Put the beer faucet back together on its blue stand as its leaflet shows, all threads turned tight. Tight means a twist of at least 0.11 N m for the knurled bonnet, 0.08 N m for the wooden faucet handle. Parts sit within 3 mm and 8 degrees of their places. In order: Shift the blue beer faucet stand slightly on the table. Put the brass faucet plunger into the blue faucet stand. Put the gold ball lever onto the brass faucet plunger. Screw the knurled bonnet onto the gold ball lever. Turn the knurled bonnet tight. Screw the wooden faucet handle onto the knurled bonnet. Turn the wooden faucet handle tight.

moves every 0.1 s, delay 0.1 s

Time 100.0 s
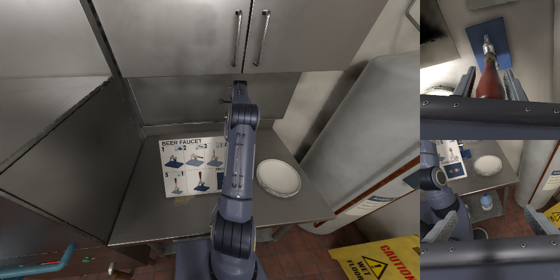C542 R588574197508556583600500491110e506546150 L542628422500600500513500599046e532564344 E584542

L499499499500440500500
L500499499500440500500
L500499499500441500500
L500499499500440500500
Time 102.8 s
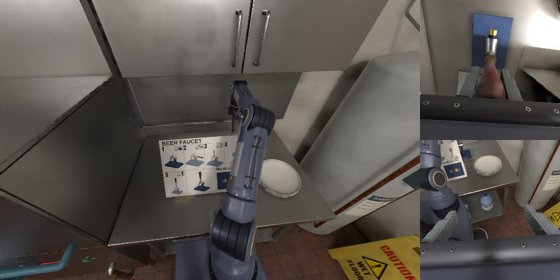C542 R588574197508556583600500491110e506546150 L542628422500600500504500400034e543566344 E584542

L500499499500556500500
L499499499500557500500
L499499499500558500500
L499499498500557500500
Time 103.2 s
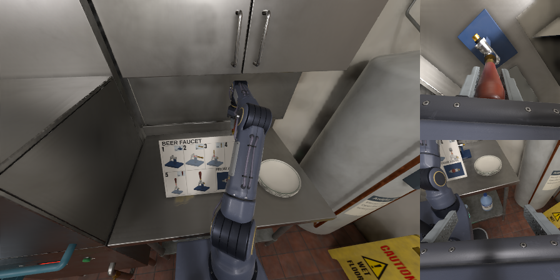C542 R588574197508556583600500491110e506546150 L542629422500600500430500429034e540565343 E584542

L500499499500557500500
L500499499500557500500
L500499499500557500500
L499499499500556500500
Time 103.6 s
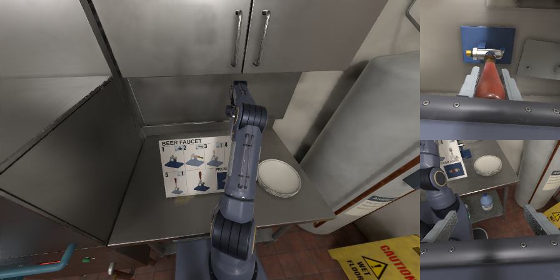C542 R588574197508556583600500491110e506546150 L542629422500600500400500503034e537564344 E584542

L499499499500557500500
L499499499500558500500
L500499499500557500500
L500499499500556500500
